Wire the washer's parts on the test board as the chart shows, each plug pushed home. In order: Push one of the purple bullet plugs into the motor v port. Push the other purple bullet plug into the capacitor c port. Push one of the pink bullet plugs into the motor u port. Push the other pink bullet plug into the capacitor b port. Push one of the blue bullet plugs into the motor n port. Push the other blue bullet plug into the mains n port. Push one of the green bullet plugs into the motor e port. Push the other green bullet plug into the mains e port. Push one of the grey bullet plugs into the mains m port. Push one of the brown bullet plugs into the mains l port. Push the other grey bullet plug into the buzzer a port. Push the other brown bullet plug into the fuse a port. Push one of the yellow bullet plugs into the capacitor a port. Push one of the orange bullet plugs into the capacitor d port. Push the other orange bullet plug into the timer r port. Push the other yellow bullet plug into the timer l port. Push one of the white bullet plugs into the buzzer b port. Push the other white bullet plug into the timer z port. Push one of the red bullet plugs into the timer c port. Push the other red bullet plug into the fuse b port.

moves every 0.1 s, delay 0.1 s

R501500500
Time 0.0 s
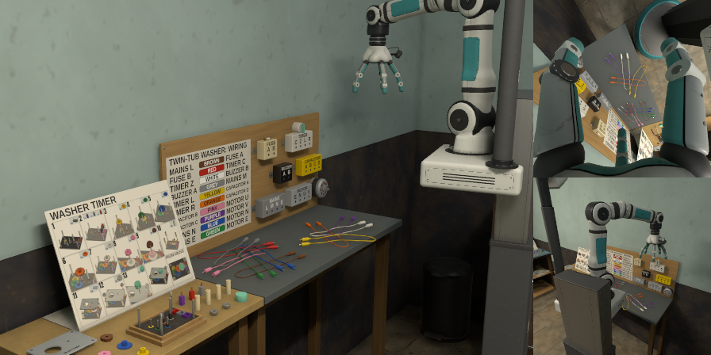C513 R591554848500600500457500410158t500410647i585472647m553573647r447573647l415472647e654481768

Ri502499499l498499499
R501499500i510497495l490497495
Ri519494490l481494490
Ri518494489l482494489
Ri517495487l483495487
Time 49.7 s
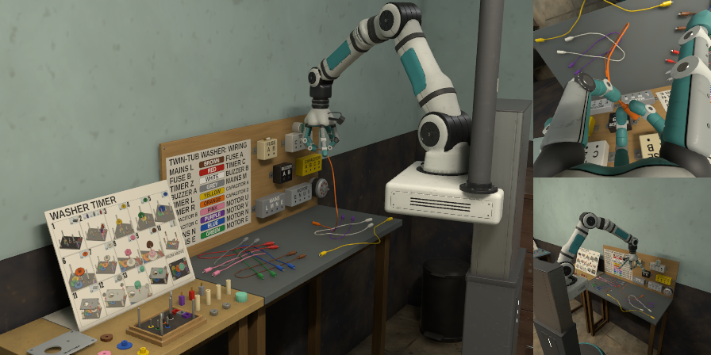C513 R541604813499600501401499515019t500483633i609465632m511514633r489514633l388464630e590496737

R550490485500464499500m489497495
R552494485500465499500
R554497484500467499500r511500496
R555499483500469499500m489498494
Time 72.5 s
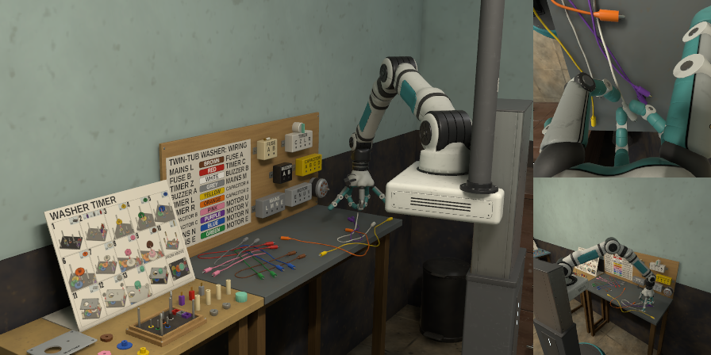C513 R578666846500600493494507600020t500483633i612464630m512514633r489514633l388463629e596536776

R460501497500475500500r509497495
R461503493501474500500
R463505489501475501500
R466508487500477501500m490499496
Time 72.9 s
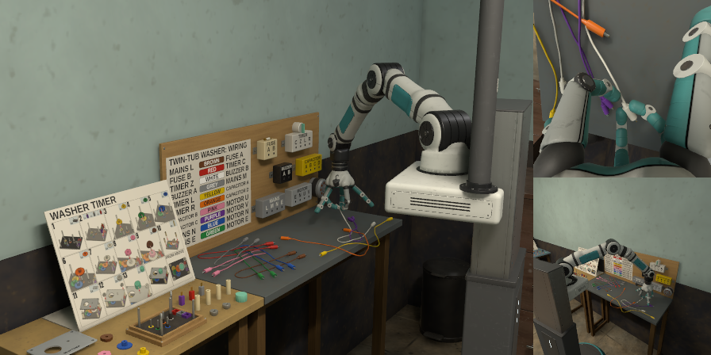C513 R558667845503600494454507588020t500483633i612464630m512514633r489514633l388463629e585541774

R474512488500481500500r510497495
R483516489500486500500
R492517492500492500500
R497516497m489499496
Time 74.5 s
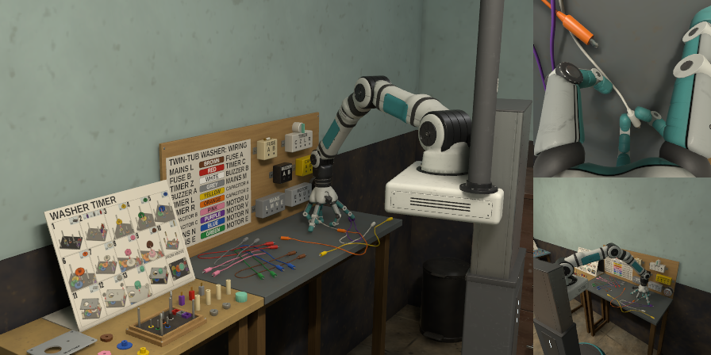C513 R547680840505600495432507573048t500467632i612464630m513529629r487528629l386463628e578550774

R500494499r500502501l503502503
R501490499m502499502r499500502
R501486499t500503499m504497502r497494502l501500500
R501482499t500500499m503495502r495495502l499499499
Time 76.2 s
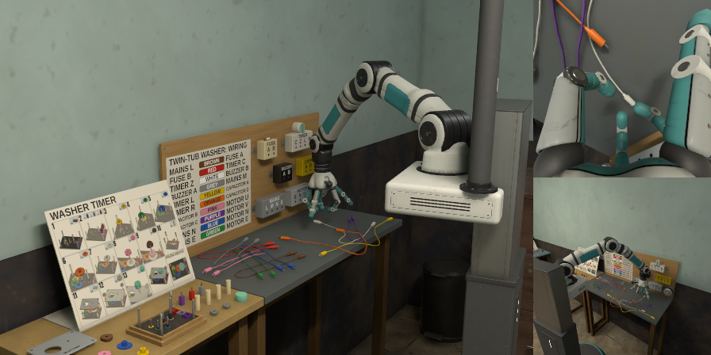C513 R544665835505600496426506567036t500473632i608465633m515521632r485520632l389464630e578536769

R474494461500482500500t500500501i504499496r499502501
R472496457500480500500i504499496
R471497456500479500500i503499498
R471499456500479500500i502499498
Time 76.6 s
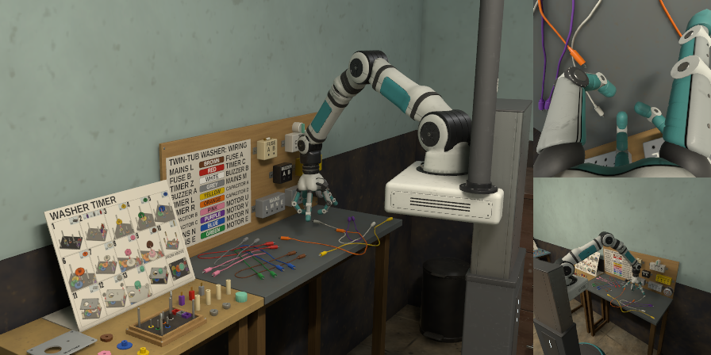C513 R534664820506600497411506546039t500473633i610464632m516522633r484522633l387464629e573530763

R472501457499480500500i502499498
R474503460499481500500
R476505464500483501500
R481507471500487501500
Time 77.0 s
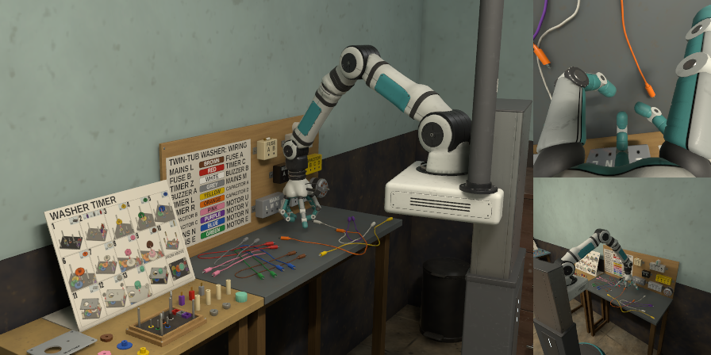C513 R520665800506600500401506515039t500473633i613463629m516522633r484522633l387464629e563526752

R487509479500490500500
R494506489
R499502497
hold
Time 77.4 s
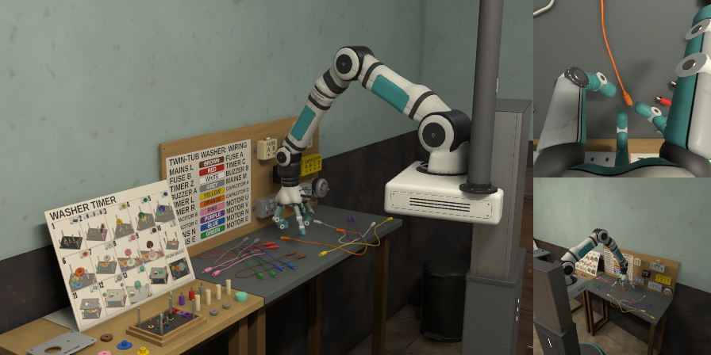C513 R517668794507600500400507506039t500473633i613463629m516522633r484522633l387464629e560527750

R501499500
hold
hold
R501508502499498500500
R501517504499496500500
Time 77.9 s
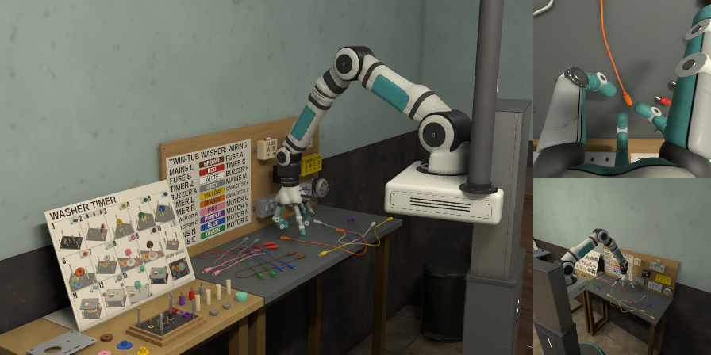C513 R517668795507600500400507506039t500473633i613463629m516522633r484522633l387464629e560527750

R501522504500496500500
R501521504500497500500
R502516502
R501511500
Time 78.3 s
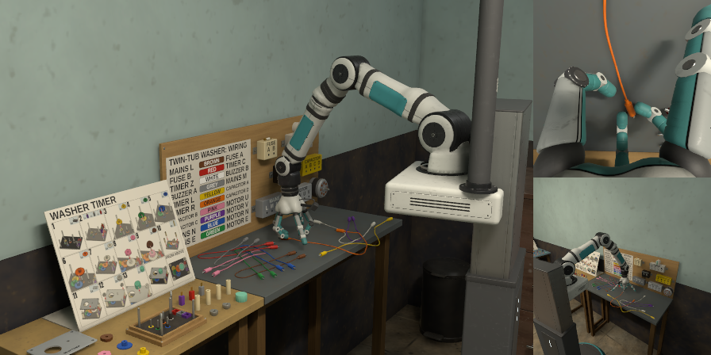C513 R517678796507600499400507500039t500473633i613463629m516522633r484522633l387464629e558535753

R501506499
R501503499
R501501500
hold
Rt500502500m499499500r501499500
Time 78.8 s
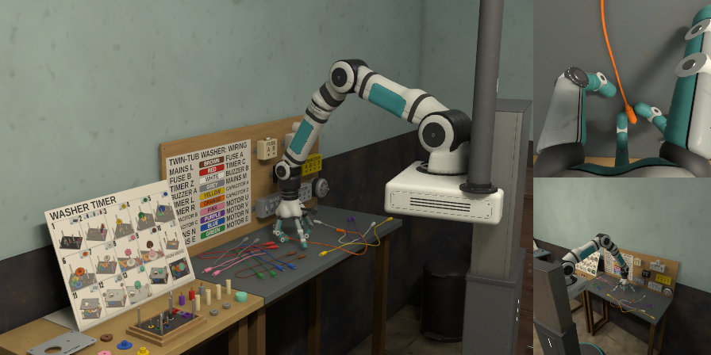C513 R517680796507600499400507500038t500473633i613463629m516522633r484522632l387464629e557537754

Rt500505500m496496500r503496500
Rt500508500m494493500r505493500
Rt500504500m497496500r503496500
Rt500504500m500501500r503496500
Rt500500499m499500500r501500500
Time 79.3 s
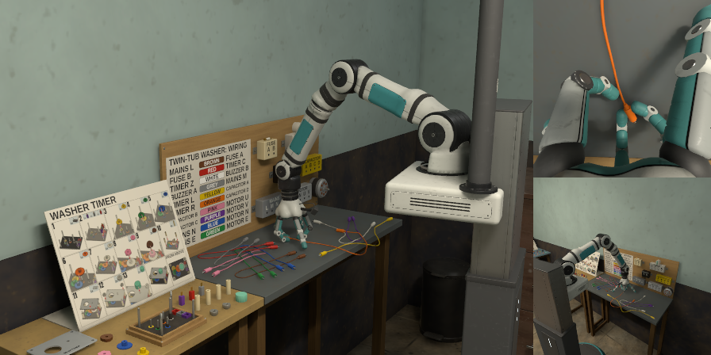C513 R517680796507600499400507500026t500479633i613463629m513516633r487517632l387464629e557537754

Rt500502499i499501501m498498499r502499499l503500502
Rt500503498i495502504m496496498r503498498l506501505
Rt500504497i494502506m496496497r503497497l506502505
Rt500503498i494502505m496497498r504496498l506502505
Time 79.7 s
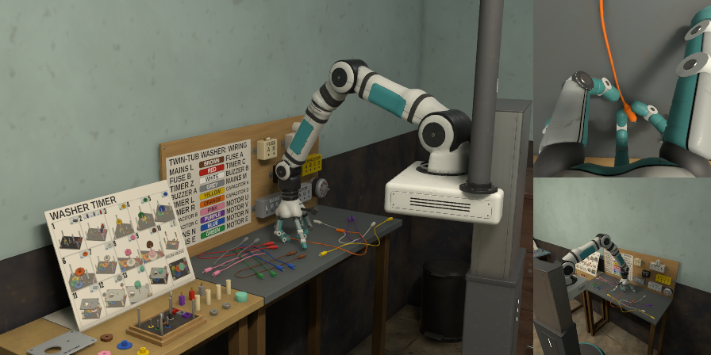C513 R517680796507600499400507500022t500482631i609465632m513515632r487516632l391464632e557537754

Rt500502499i494502505m496497498l506502505
Ri494502505l506502504
Rt500502499i494502504r504498498l506502504
Ri494502504m495498498r504498498l506502504
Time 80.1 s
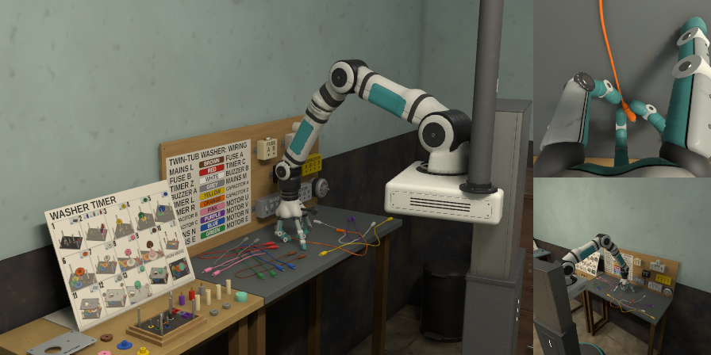C513 R517680796507600499400507500018t500484630i604466637m512513631r488513632l396466636e557537754

Rt500502500l506502504
Ri494502504r504498498l506502504
Ri494502504l506502504
R501499499t500502499i494502504m495498498r505498498l506502504
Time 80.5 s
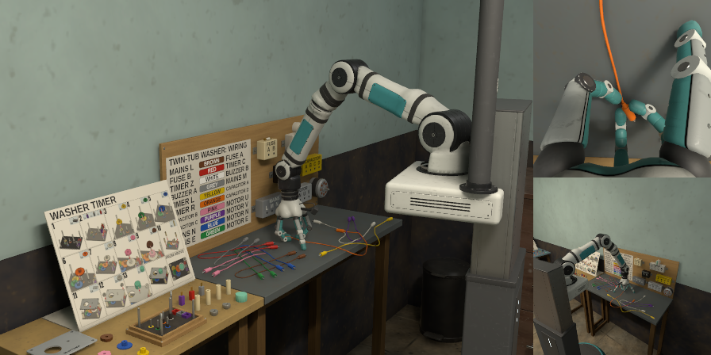C513 R517680796507600499400507500017t500485630i602467638m512512631r488513631l398467637e557537754

R501496499i493502504l506502504
R501491500i494502504l507502504
R501485500t500497503i512496491m498502501r503501501l489496492
R501480500t500496503i514496490m497503501l483495488
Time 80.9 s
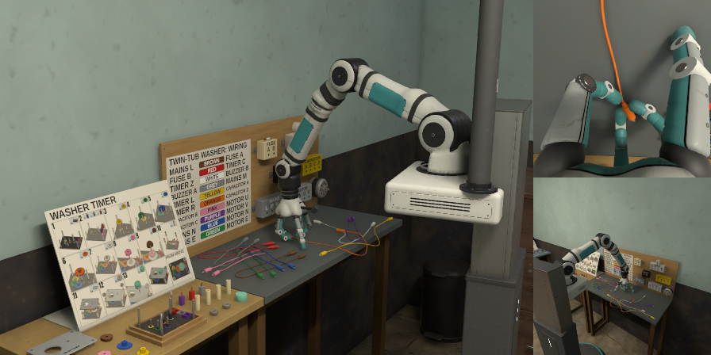C513 R517678796507600499400507500016t500486630i597469642m512512632r488513632l404468641e558534753

R501478499t500496504r504502501l486496489
R500480500t500498501i506498495m496502500r504501500
R500484500t500500499i504498496m495501499l498499498
R501491500t500501499r505499498l498499498
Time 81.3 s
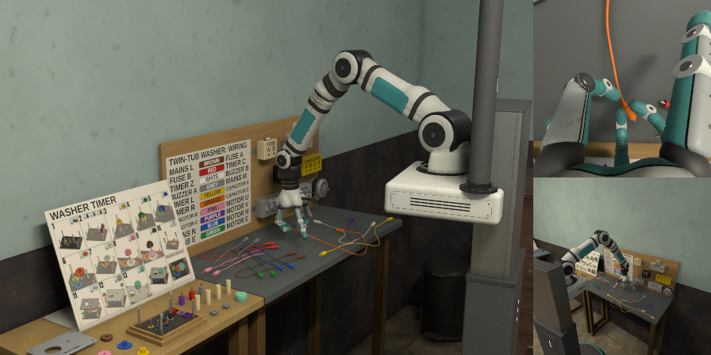C513 R517670796507600500400507500021t500482634i610465632m513514634r488515634l390464632e560529751

Rm494500499l496499496
Rm494500498l499500498
Rr506498497l499500499
Rm493500497
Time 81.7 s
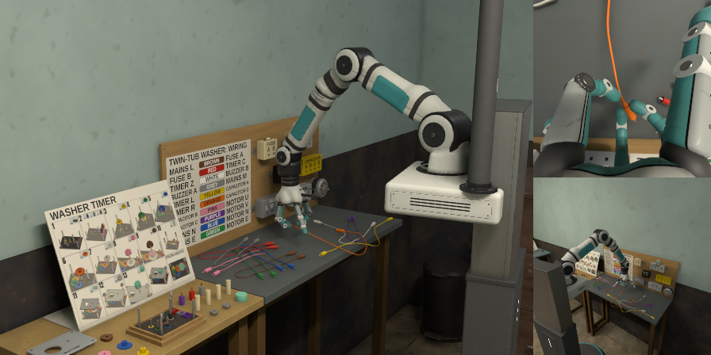C513 R517668796507600499400507500021t500483633i611464631m512515634r488515634l388464629e560528751

Rr507498496
Rm493499497
Rr507498496
R501500500m492499497r508498496
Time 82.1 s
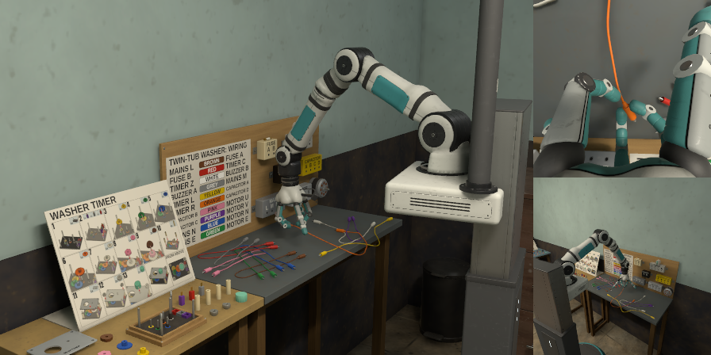C513 R517668796507600499400507500020t500483633i611464631m512514634r488515634l387464629e560528751

Rr508498495
R501499500m492499496
Rr508497495
Rm491499496r509497496
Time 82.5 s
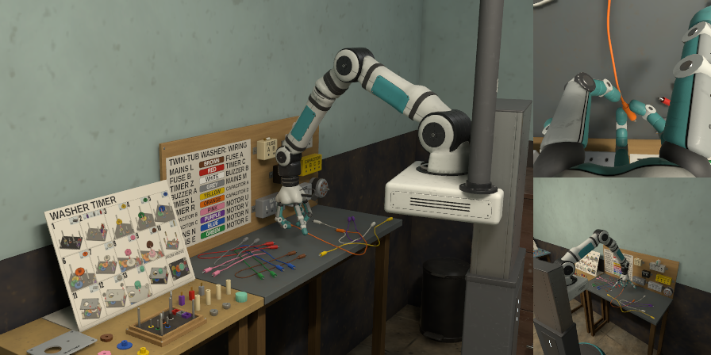C513 R517668797507600499400507500020t500483633i611464631m512514633r488514633l387464629e560528751

hold
R502492499500501501500
R505479499501502502500m491499496r510497495
R510465499501503504500m490499496
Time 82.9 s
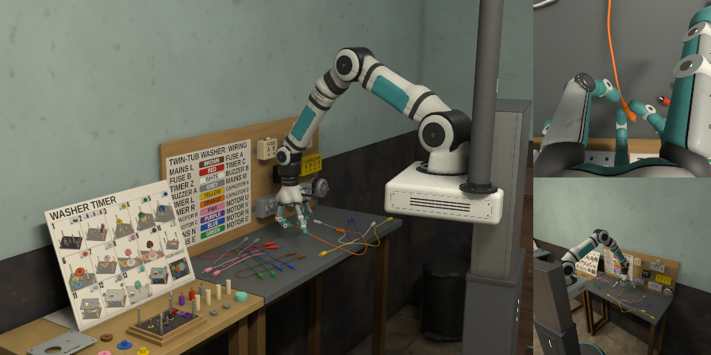C513 R517666797506600500400506501020t500483633i611464631m511514633r488514633l387464629e562524750

R513454500501504505500
R515449502500506506500
R517448503500508507500
R518448504500509507500m489499495r511497494
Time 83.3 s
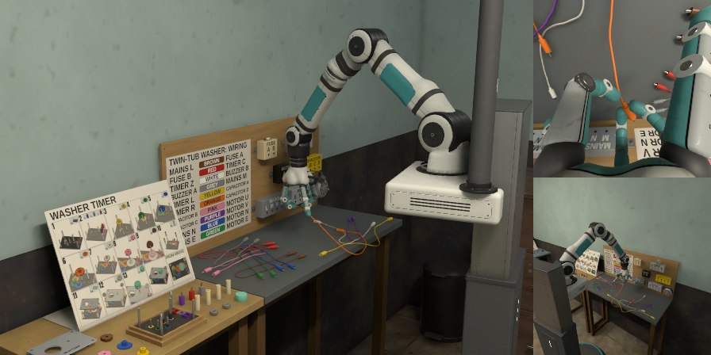C513 R522649797499600501400499507019t500483633i611464631m511514633r488514633l387464629e570512745

R519448505501509507500
R520448507501510507500
R520449508501510507500
R520449509501510507500r512497494
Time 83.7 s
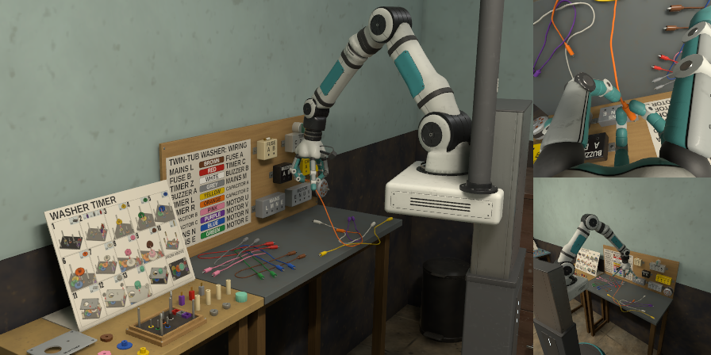C513 R530624800487599504404486523019t500483633i611464631m511514633r489514633l387464629e588495734

R521450510502510506500m488499495
R522450511503509506500
R521450512503508507500
R521450514503508507500
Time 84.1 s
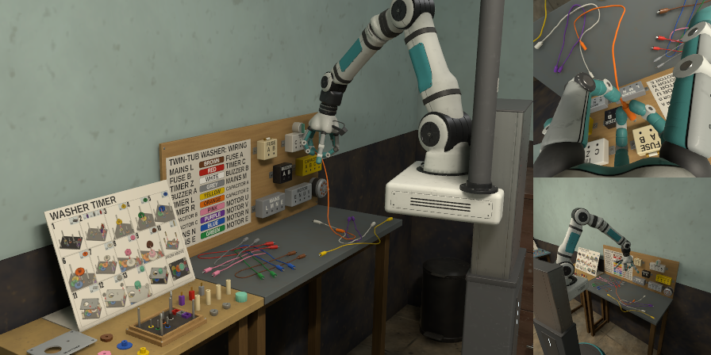C513 R539602805477597510410475536019t500483633i611464631m511514633r489514633l387464629e600487723

R522451515503507507500r513498494
R522451517503506507500m487499495
R521451518503504507500m487499494
R520451519504503507500
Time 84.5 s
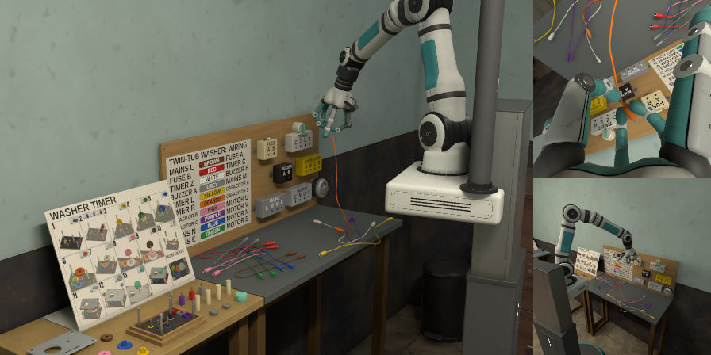C513 R547583811469594516417465543019t500483633i611464631m511514633r489514633l387464629e607484717

R519451519504503507500
R516455516503502506500r514497493
R512461511503501505500m486499493
R509467506503500504500
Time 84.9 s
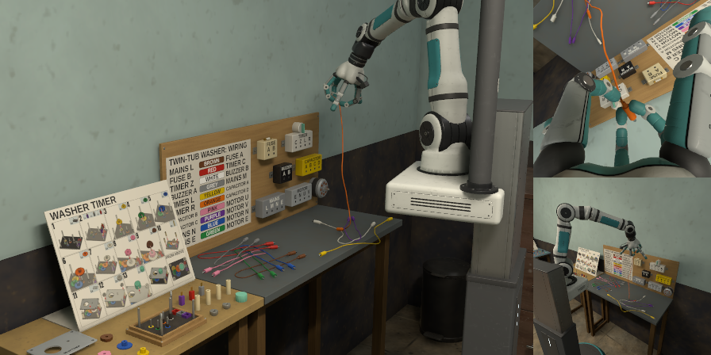C513 R555560820460589523423454544019t500483633i611464631m511514633r489514633l387464629e612482711

R508471501502500503500
R510476498501500502500
R514480495501500502500
R519483492m485500494r515498493
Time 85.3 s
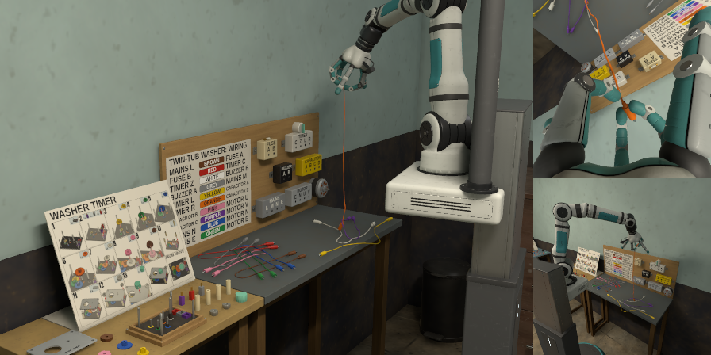C513 R558549821456586525425450543019t500483633i611464631m511514633r489514633l387464629e613482708

R524487489
R526491488t500501499
R526494488m485499493
R523497490500500500500
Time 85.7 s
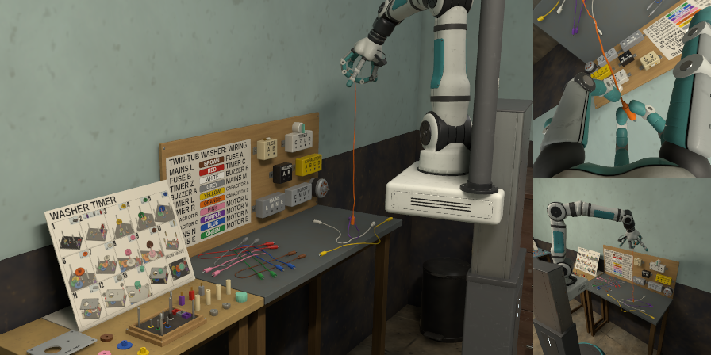C513 R569543816455586526426448542019t500483633i611464631m511514633r489514633l387464629e616481699

R517498492m484499493r515497492
R511500495
R505500498t500500501r516497492
hold
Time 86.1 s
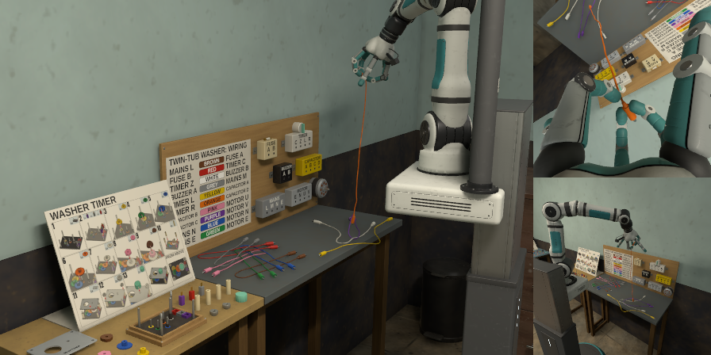C513 R575543813455585526426448542019t500483632i611464631m511514633r489514633l387464629e616481696

hold
Rm484499492
hold
Rm483499492
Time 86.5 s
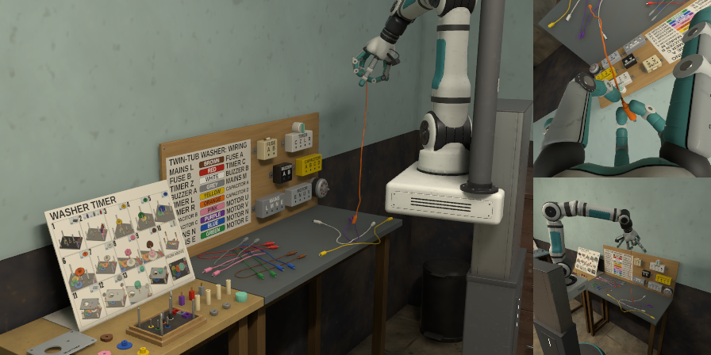C513 R575543813455586526426448542019t500484633i611464631m511514633r489514633l387464629e616481696

hold
Rr517497492
hold
Rr517497491
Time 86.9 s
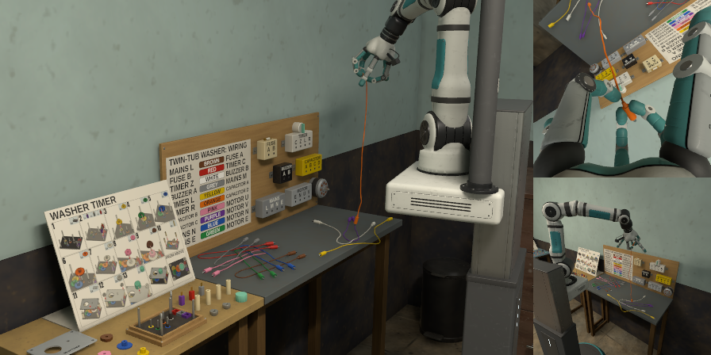C513 R575543813455586526426448542019t500484633i611464631m511514633r489514633l387464629e616481696

hold
Rm482500492
hold
hold
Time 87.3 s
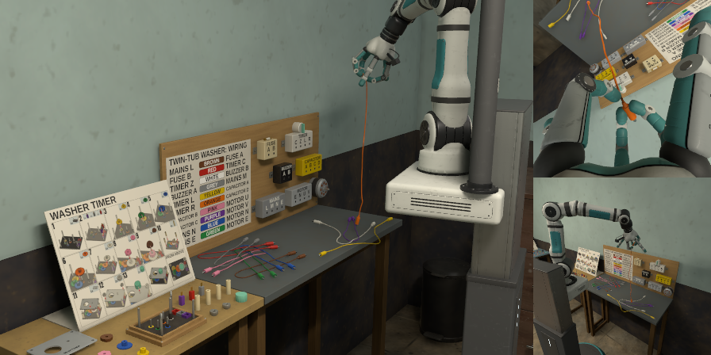C513 R575543813455586526426448542019t500484633i611464631m511514633r489514633l387464629e616481696

Rm482499491
Rr518498490
hold
hold
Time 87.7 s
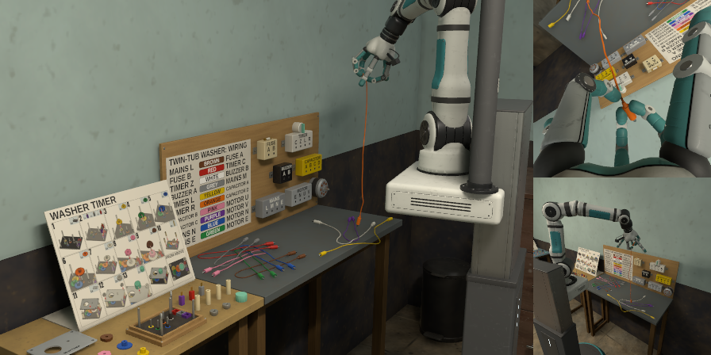C513 R575543813455586526426448542019t500484633i611464631m511514633r489514633l387464629e616481696

hold
Rm481499491
hold
hold
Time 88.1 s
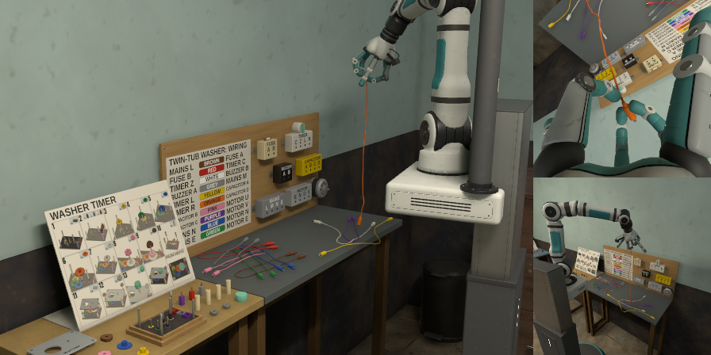C513 R575543813455586526426448542018t500484633i611464631m511514633r489514633l387464629e616481696

Rm481499490r518498490
hold
hold
Rt500499500
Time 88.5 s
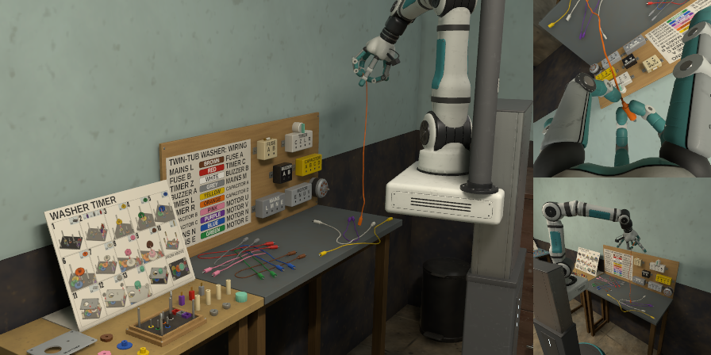C513 R575543813455586526426448542018t500484633i611464631m511514633r489514633l387464629e616481696

Rr519498490
hold
Rm480499490
hold
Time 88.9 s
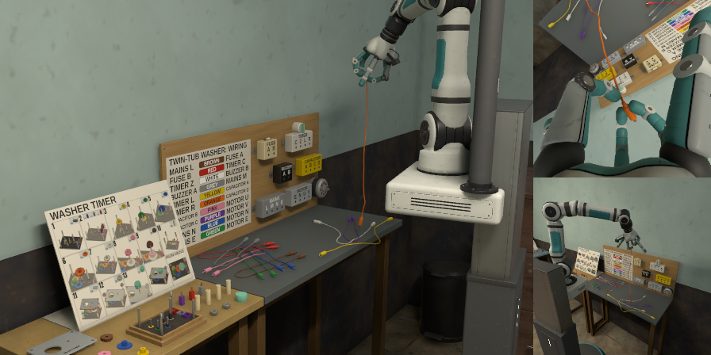C513 R575543813455586526426448542019t500483633i611464631m511514633r489514633l387464629e616481696

hold
hold
hold
hold
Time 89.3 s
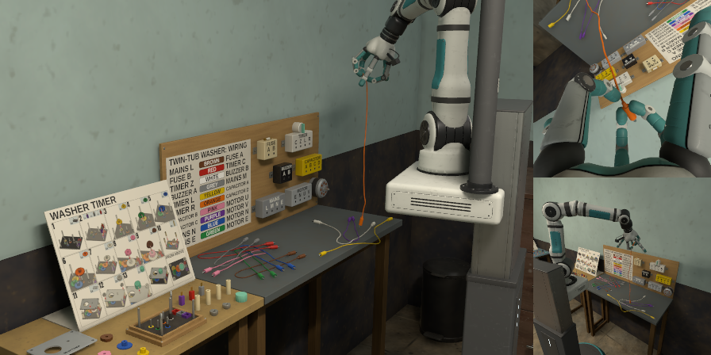C513 R575543813455586526426448542019t500483633i611464631m511514633r489514633l387464629e616481696

hold
Rr520498490
R498499499r520498489
R495499498
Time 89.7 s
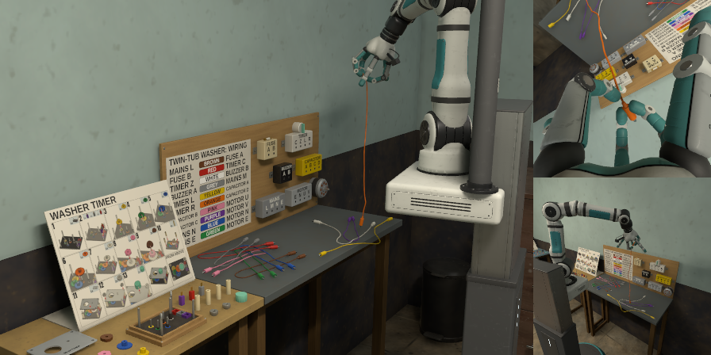C513 R575543813455586526426448542019t500483633i611464631m511514633r489514633l387464629e616481696

R491500497m479499490
R488500496500499500500m479499489
R484499495
R481499494500499500500
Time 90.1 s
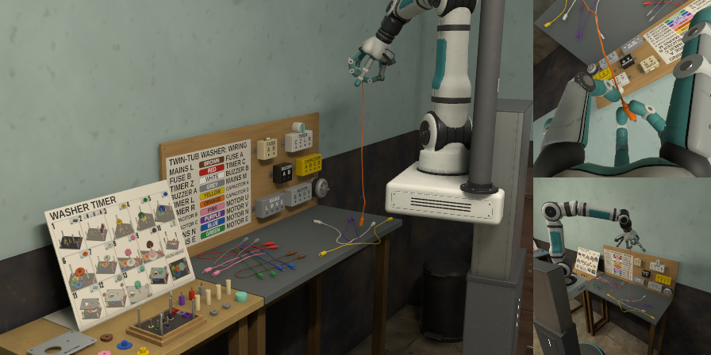C513 R571543812455586525425448542019t500483633i611464631m511514633r489514633l387464629e616481696

R479500493500499500500
R477500492500499500500
R473499491500498501500
R469499490500498501500
